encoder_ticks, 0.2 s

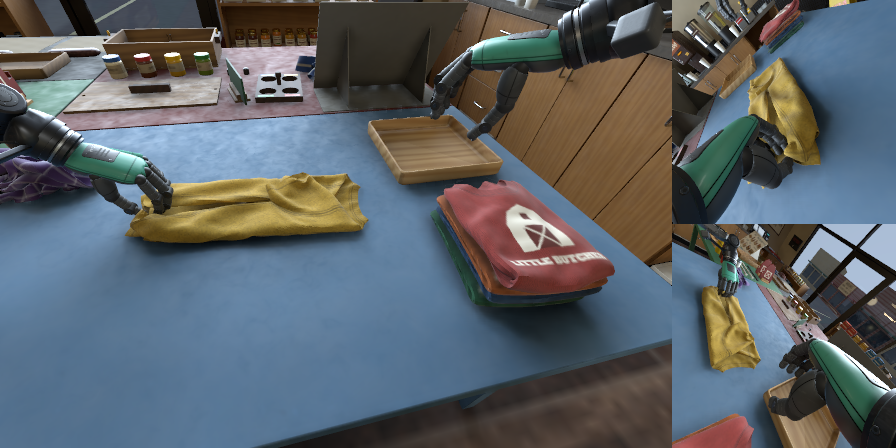R joints 93 68 -56 100 104 -62 -19, 588 -234 195, 18 19 -97, 65 72 26, 46, tips 15 17 125, 21 77 126, 4 77 126, -13 77 122, -28 79 109. L joints 92 48 -74 57 120 -82 -80, 620 287 14, 0 -7 -100, -9 99 -7, 9, tips 17 -40 121, 21 -62 124, 4 -66 124, -13 -65 122, -27 -67 109. Torso joints 141. Base. Head -6 30. Camera 205 -10 378, 70 -9 -71, -10 -99 3
3101,2820,1407,3183,3231,1340,1835,46,15,17,125,21,77,126,4,77,126,-13,77,122,-28,79,109,3096,2598,1207,2698,3412,1110,1138,9,17,-40,121,21,-62,124,4,-66,124,-13,-65,122,-27,-67,109,141,0,0,2048,1979,2388

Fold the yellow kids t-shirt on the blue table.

3101,2819,1407,3182,3231,1340,1835,45,15,16,125,21,77,126,4,78,126,-13,77,122,-28,79,109,3095,2596,1207,2697,3411,1111,1139,2,17,-44,120,21,-58,123,4,-62,124,-13,-61,122,-27,-64,109,141,0,0,2048,1979,2388
